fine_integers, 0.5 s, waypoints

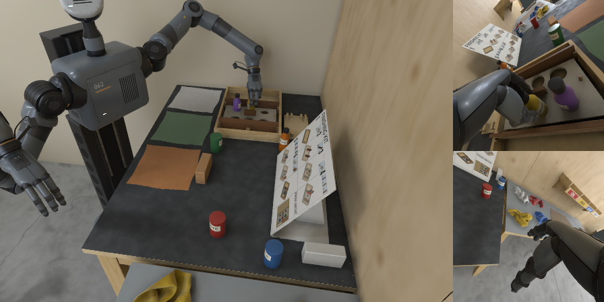R 337 -401 1067, 0 0 -100, 100 0 0, 96, tips 17 -13 122, 29 106 123, 6 107 125, -18 107 121. L 343 586 909, 3 -4 -100, -74 67 -4, 32, tips 16 -20 123, 26 -70 125, 6 -68 124, -14 -43 56. Base. Camera 1054 -528 1679, -47 61 -64, 78 62 1
33680,-40100,106674,22174,22223,8,9600,1683,-1268,12194,2906,10595,12350,560,10699,12462,-1797,10678,12109,34311,58647,90876,-12774,28598,-674,3245,1610,-2015,12337,2563,-7011,12467,560,-6811,12421,-1359,-4315,5621,0,0,0

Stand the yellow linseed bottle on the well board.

33692,-40129,106659,22174,22223,11,9600,1682,-1267,12195,2905,10593,12350,560,10697,12462,-1797,10676,12109,34300,58645,90868,-12772,28597,-673,4638,1637,-1199,12342,2632,-7969,12479,560,-7910,12443,-1354,-4267,5817,20,1,-5
